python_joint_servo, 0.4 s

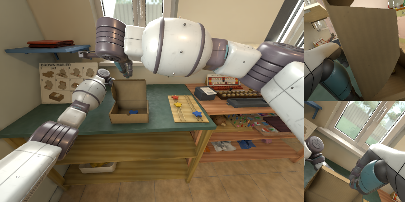R joints 136 22 -83 109 40 -95 84, 794 91 275, 43 -3 -90, 90 -4 43, 0, tips 21 50 152, 30 65 155, 6 63 154. L joints 102 17 -30 47 96 -102 -61, 887 109 44, -28 -32 -90, -3 94 -33, 116, tips 21 10 153, 30 -126 155, 6 -126 154. Torso joints 274. Base. Head -3 33. Camera 269 -5 444, 84 -5 -54, -5 -100 0
right.servo_j([2.378, 0.376, -1.444, 1.906, 0.691, -1.665, 1.463])
right.gripper.move(0.000)
right.move_thumb(0.021, 0.050, 0.152)
right.move_index(0.030, 0.065, 0.155)
right.move_middle(0.006, 0.063, 0.154)
left.servo_j([1.778, 0.296, -0.525, 0.814, 1.667, -1.781, -1.066])
left.gripper.move(0.116)
left.move_thumb(0.021, 0.010, 0.153)
left.move_index(0.030, -0.126, 0.155)
left.move_middle(0.006, -0.126, 0.154)
torso.move(0.274)
base.move(0.000, 0.000, 0.000)
head.move(-0.053, 0.568)

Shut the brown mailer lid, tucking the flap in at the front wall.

right.servo_j([2.378, 0.301, -1.329, 1.556, 1.102, -1.665, 1.195])
right.gripper.move(0.034)
right.move_thumb(0.021, 0.028, 0.153)
right.move_index(0.030, 0.086, 0.154)
right.move_middle(0.006, 0.085, 0.154)
left.servo_j([1.780, 0.297, -0.524, 0.818, 1.668, -1.782, -1.062])
left.move_thumb(0.021, 0.010, 0.152)
left.move_middle(0.006, -0.127, 0.154)
torso.move(0.272)
head.move(-0.052, 0.570)
